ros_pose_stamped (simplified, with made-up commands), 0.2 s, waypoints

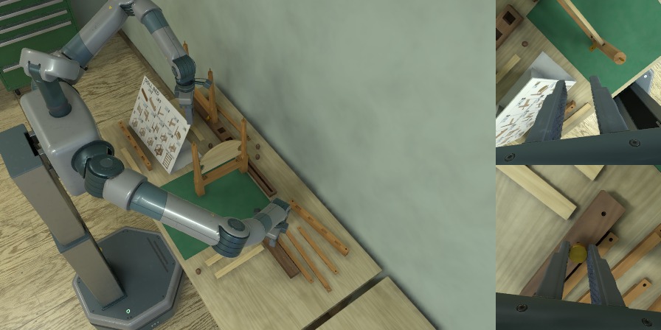R 577 -505 832, 0 0 -100, 87 50 0, 25. L 489 -13 1204, 0 0 -100, -57 -82 0, 33. Base. Camera 5 -1095 2448, 35 49 -80, 83 -56 2
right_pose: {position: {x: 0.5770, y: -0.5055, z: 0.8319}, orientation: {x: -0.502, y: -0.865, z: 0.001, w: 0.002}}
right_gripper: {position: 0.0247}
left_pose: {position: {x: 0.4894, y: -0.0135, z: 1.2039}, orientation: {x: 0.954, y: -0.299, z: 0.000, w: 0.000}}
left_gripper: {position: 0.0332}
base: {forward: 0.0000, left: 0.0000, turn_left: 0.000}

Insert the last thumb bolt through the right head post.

right_pose: {position: {x: 0.5772, y: -0.5059, z: 0.8320}, orientation: {x: -0.502, y: -0.865, z: 0.002, w: 0.003}}
right_gripper: {position: 0.0000}
left_pose: {position: {x: 0.4892, y: -0.0133, z: 1.2043}, orientation: {x: 0.954, y: -0.299, z: 0.000, w: 0.000}}
base: {forward: -0.0004, left: 0.0009, turn_left: 0.000}
